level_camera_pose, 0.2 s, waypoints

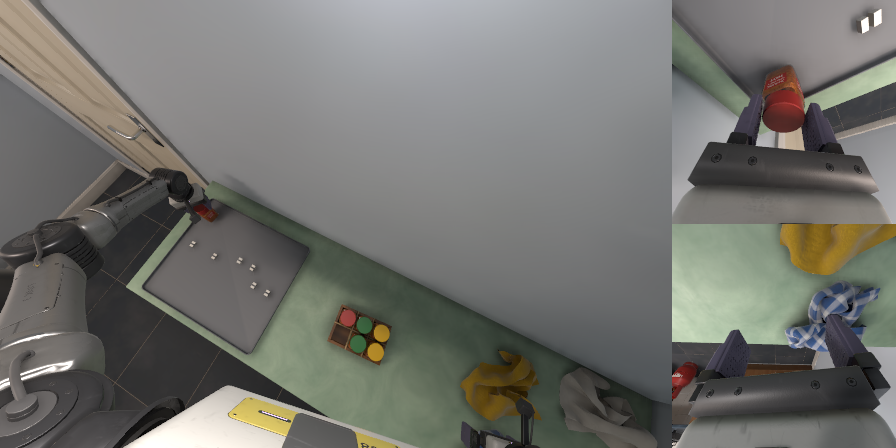R 358 716 -265, 0 100 0, 97 0 -26, 94. L -491 793 377, 0 100 0, -93 0 -36, 50. Base. Head 15 69. Camera 885, 0 93 36, 100 0 0
R589679184500600500597500474094 L377698344500600500407500464050 B500500500 E500500

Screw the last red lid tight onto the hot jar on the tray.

L377699344500600500407500464057
